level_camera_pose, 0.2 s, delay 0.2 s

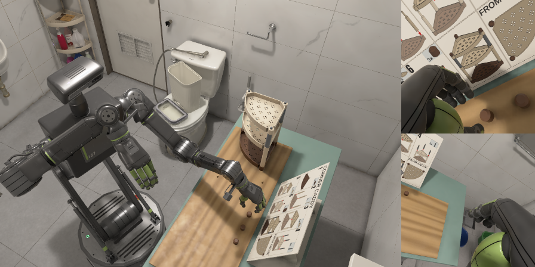R -183 886 623, 0 100 0, 72 0 -70, 96, tips 15 -12 123, 21 106 124, 4 106 125, -13 107 122, -28 104 102. L 214 1261 702, -1 100 0, -94 -1 35, 40, tips 15 -19 124, 21 -75 126, 4 -74 125, -12 -75 122, -27 -77 109. Base. Camera 1338, 0 75 66, 100 0 0
R454722406500600500572500430096t500500500i500500500m500500500r500500500l500500500 L554815425499600500406499535040t500500500i500500500m500500500r500500500l500500500 B500500500

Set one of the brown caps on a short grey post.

L554816424499600500407499536040t500501500
